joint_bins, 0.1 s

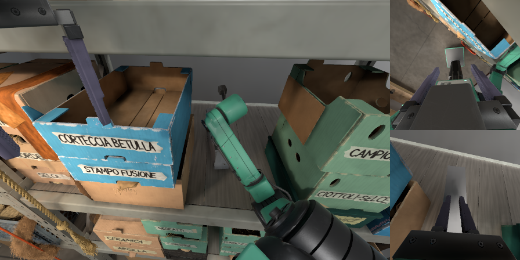R joints 10 33 14 120 7 -93 -149, 481 -484 1206, 59 -46 -67, -60 -80 2, 20. L joints 156 6 -99 72 154 -108 71, 329 -29 1472, 0 0 -100, 0 -100 0, 80. Torso joints 937. Camera 119 -57 1582, 61 -50 -62, -64 -77 0

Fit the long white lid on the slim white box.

131 131 126 131 126 130 130 191 128 128 128 128 128 128 128 255 128
